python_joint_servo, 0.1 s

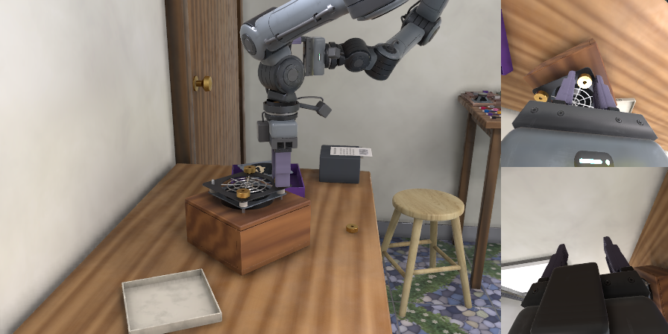R joints 20 43 -74 116 51 -18 117, 505 -99 345, 95 33 0, 0 0 -100, 70. L joints 58 50 -85 99 -72 -23 155, 416 271 155, 0 0 -100, -35 94 0, 35. Torso joints 608. Base. Camera 219 1211 508, 25 -91 -33, -97 -26 -2
right.servo_j([0.343, 0.752, -1.300, 2.023, 0.883, -0.309, 2.043])
right.gripper.move(0.070)
left.servo_j([1.014, 0.873, -1.486, 1.728, -1.265, -0.397, 2.703])
left.gripper.move(0.035)
torso.move(0.608)
base.move(0.000, 0.000, 0.000)

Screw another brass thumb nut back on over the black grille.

left.servo_j([0.987, 0.872, -1.447, 1.724, -1.283, -0.411, 2.947])
left.gripper.move(0.000)
